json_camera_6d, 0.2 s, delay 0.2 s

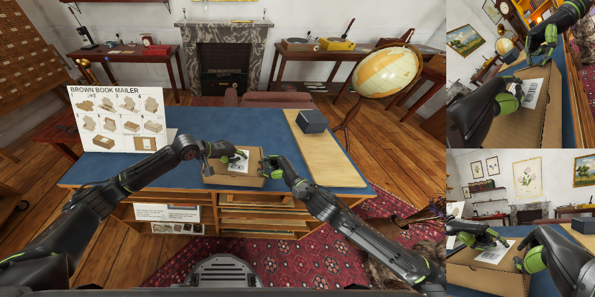R 144 68 565, -70 7 71, 19 -94 29, 6, tips 16 32 124, 15 63 126, 7 44 74, -10 40 66, -21 39 59. L 31 58 611, 25 56 79, -83 54 -12, 0, tips 33 -78 95, 34 -110 121, 5 -40 64, -10 -38 59, -22 -37 55. Base. Head 0 47. Camera 1391, 0 -68 -73
{"right": {"position": [0.144, 0.068, 0.565], "rotation": [-0.690, -0.337, -0.640, 0.193, -0.938, 0.287], "gripper": 0.006, "thumb": [0.016, 0.032, 0.124], "index": [0.015, 0.063, 0.126], "middle": [0.007, 0.044, 0.074], "ring": [-0.010, 0.040, 0.066], "little": [-0.021, 0.039, 0.059]}, "left": {"position": [0.031, 0.058, 0.611], "rotation": [0.493, 0.632, -0.597, -0.834, 0.538, -0.119], "gripper": 0.000, "thumb": [0.033, -0.078, 0.095], "index": [0.034, -0.110, 0.121], "middle": [0.005, -0.040, 0.064], "ring": [-0.010, -0.038, 0.059], "little": [-0.022, -0.037, 0.055]}, "base": [0.000, 0.000, 0.000], "head": [0.000, 0.819]}

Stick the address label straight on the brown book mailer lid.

{"right": {"position": [0.146, 0.069, 0.567], "rotation": [-0.693, -0.339, -0.636, 0.192, -0.937, 0.291], "gripper": 0.015, "thumb": [0.009, 0.023, 0.125], "index": [0.015, 0.063, 0.126], "middle": [0.007, 0.044, 0.074], "ring": [-0.010, 0.040, 0.066], "little": [-0.022, 0.039, 0.059]}, "left": {"position": [0.008, 0.044, 0.633], "rotation": [0.503, 0.632, -0.590, -0.836, 0.530, -0.146], "gripper": 0.000, "thumb": [0.033, -0.078, 0.094], "index": [0.028, -0.104, 0.123], "middle": [0.005, -0.040, 0.064], "ring": [-0.010, -0.038, 0.059], "little": [-0.022, -0.037, 0.054]}, "base": [0.000, 0.000, 0.000], "head": [0.000, 0.819]}
